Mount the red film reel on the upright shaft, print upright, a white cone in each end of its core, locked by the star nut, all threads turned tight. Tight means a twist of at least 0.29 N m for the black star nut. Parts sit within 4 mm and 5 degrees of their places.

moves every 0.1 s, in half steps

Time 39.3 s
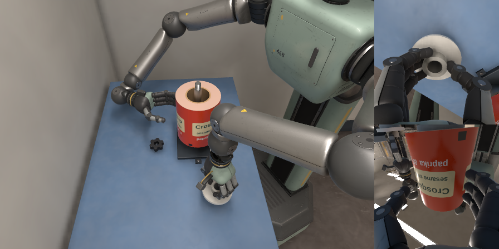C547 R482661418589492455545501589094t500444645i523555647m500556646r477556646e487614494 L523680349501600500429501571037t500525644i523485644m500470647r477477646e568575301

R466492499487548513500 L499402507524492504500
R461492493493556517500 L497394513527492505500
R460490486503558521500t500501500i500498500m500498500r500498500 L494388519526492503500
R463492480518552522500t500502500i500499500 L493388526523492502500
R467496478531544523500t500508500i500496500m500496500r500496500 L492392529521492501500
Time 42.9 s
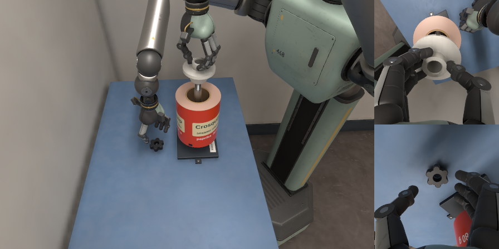C547 R467678404499600500558501581063t500458645i523539647m500539646r477539646e482567466 L507602408503600499410504544037t500524644i523485644m500470647r477477646e564521361

L504530498499500498500
L504538498
L504542498
L504544498
L504546498500500500500
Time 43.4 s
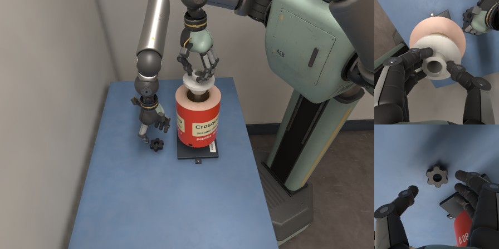C547 R467678404499600500558501581063t500458645i523539647m500539646r477539646e482567466 L507614408505600498410505544037t500524644i523485644m500470647r477476646e559526358

L504548498
L504544498
L505536497
L506530499
L506524499
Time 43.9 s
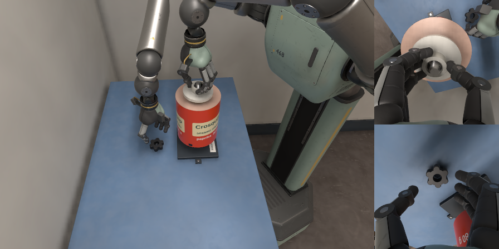C547 R467678404499600500558501581063t500458645i523539647m500539646r477539646e482567466 L507625408505600498410505544037t500524644i523485644m500470647r477476646e555532356

L504518498
L505510497
L505506497
hold
hold
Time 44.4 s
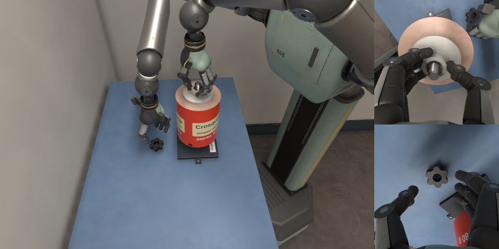C547 R467678404499600500558501581063t500458645i523539647m500539646r477539646e482567466 L507627408505600498410505543036t500524644i523485644m500470647r477477646e554533356

L502498499
hold
hold
L504498498501500502500
L502498499500500500500
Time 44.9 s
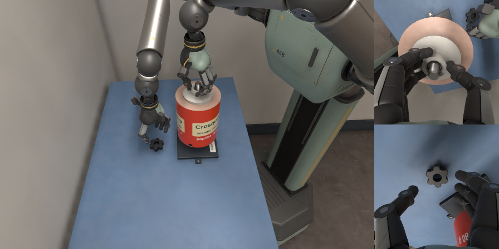C547 R467678404499600500558501581063t500458645i523539647m500539646r477539646e482567466 L507627408505600498410505543037t500524644i523485644m500470647r477476646e554533356

hold
hold
hold
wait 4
R504522498502498499500 Lt500486495m500513497r500507498
R504548498 Lt500494498m500505499r500503499
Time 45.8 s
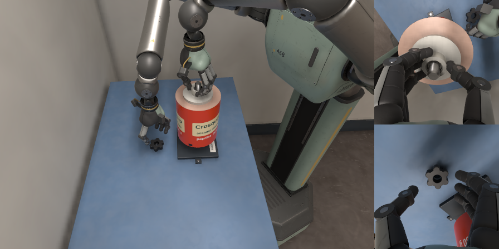C547 R467682404500600500557500582063t500458645i523539647m500539646r477539646e482568465 L506627408506600498410506543037t500524644i523485644m500469647r477476646e554533357

R504558500502498499500e493548486 Lt500501500m500499500r500499500
R504550500t500502500i500499500m500499500r500499500e493550495 Li500499500
R504540500500498500500t500503500e495542498 Lt500501500i500498500
R502526499t500507499i500496500m500496500r500496500e497526495 L504494500i500499500
R503512501t500502500i500497500m500497500r500497500e500512491 L506476499t500502500i500498500m500499500r500499500
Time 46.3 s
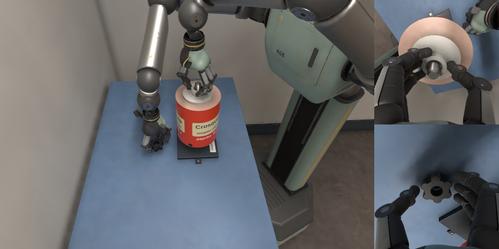C547 R468693404501600501556499583058t500462645i523537647m500537646r477537646e480579463 L507626408506600498410506543041t500526644i523484644m500468647r477475646e554533357

Rt500504500i500494500m500494500r500494500 L507452496t500506500i500493501m500495500r500494500
Rt500506500i500492500m500492500r500492500 L510436484503504505500t500511500i500484502m500492499r500490500
Rt500510500i500490500m500490500r500490500 L512428465506508513500t500512501i500481502m500490499r500488500
Rt500512500i500489500m500489500r500489500 L520430428514510520500t500510500i500484501r500491500
Rt500509500i500497500m500493500r500493500 L528440395519510524500t500507501i500490501m500497500
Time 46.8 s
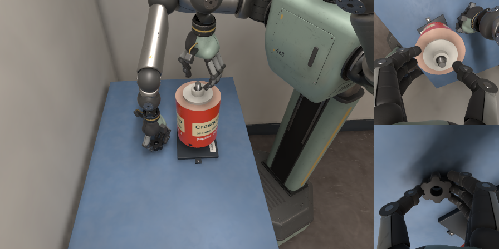C547 R468693404500600500556499583042t500469645i523527647m500529647r477527646e480578463 L508611400496600503412495548061t500537645i523466646m500458647r477463646e565525344

Rt500506498i500498499m500497499r500499499 L535450376520506523500m500501500
Rt500512496i500496498m500493498r500497498 L536460375520500517500m500502500
Rt500513495i500495498r500496498 L535472382518490509500t500501500m500503500e600526390
Rt500515496i500492499m500488498r500492499 L533482395515484504500i500499500m500502500
R501498502i500492499r500492499 L528490417511480499500
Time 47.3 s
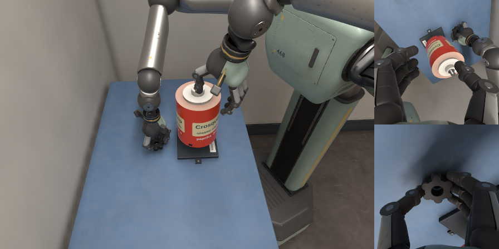C547 R468693404500600501556499583039t500472644i523526646m500529647r477526646e480579463 L517601368482596520413475541063t500541645i523461647m500460647r477461646e592530309

Rm500488497 L521498443506480495500
L510500471503486496500
L503500492501494497500
hold
hold
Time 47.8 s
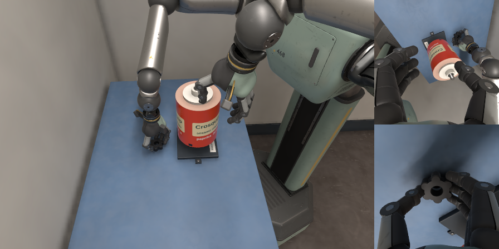C547 R468693404500600501556499583039t500471644i523524646m500528647r477525646e480579463 L519601360482596522408476531063t500541645i523461647m500460647r477461646e597533304

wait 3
L502498504
hold
L501498502
hold
hold
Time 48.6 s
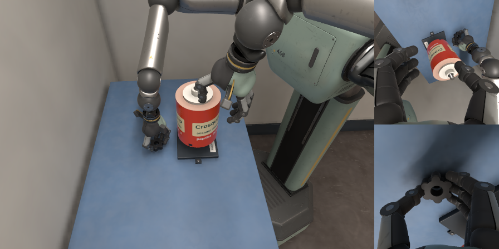C547 R468693404500600501556499583039t500471644i523524646m500528647r477525646e480579463 L519601360482596522408476532063t500541645i523461647m500460647r477461646e597533305

R503474501
R500444500500502500500
R496416500496510500500t500516495i500494498
R493398499491518500500
R494386501487530502500t500518495i500493498m500487497r500493498
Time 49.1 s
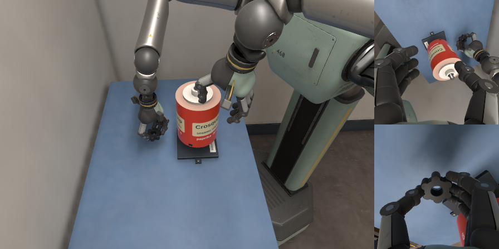C547 R466674403500600496564503576039t500471644i523524646m500528647r477525646e481570470 L519601360482596522408476532063t500541645i523461647m500460647r477461646e597533305

R496380502485540501500t500520494i500492498m500486496r500491498e512448556
R502378504484548499500
R508376503483554497500m500485496
R517376503481560494500
R527382505482562491500
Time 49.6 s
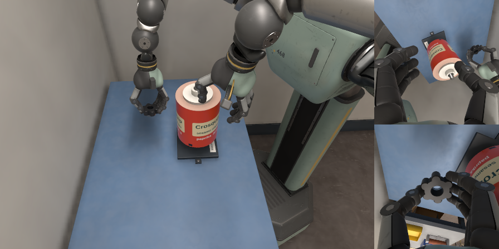C547 R468641404496598481593511535038t500472644i523524646m500528647r477525646e485558487 L519601360482596522408476532063t500541645i523461647m500460647r477461646e597533305

R541384506484566490500e527456549
R554390509488568488500e534442537
R570400510492570484500e537436526
R581416511496570482500e538438514
R595436511504568480500e541432498
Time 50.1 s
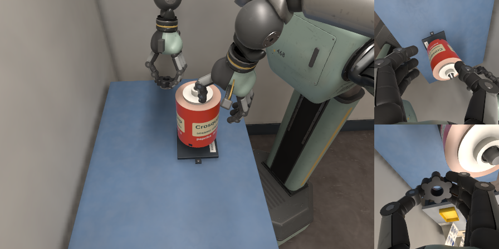C547 R486614406493597476596500471038t500472644i523524646m500528647r477525646e495544497 L519601360482596522408476532063t500541645i523461647m500460647r477461646e597533305

R605454513512566479500e545424478
R602476512522558480500e538432455
R589494509528550484500e534440438
R557506503524534490500e524458441
R528506502519520493500e512476452
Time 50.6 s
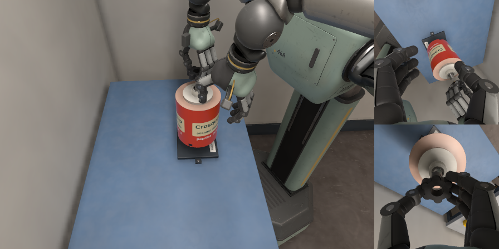C547 R506611409498600495574498433038t500472644i523524646m500528647r477525646e505527487 L519601360482596522408476532063t500541645i523461647m500460647r477461646e597533305

R510504502509510496500
hold
hold
hold
Rt500520493i500491497m500487497
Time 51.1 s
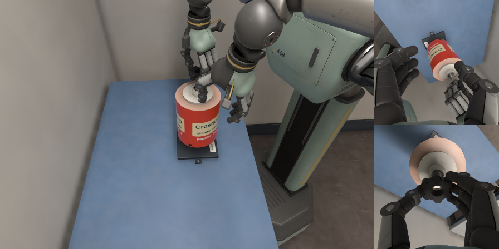C547 R507611409500600499571500429038t500472644i523524646m500528647r477525646e505526484 L519601360482596522408476532063t500541645i523461647m500460647r477461646e597533305

R503502501
R503506501502500499500
R504512500
R504518500
R503520501
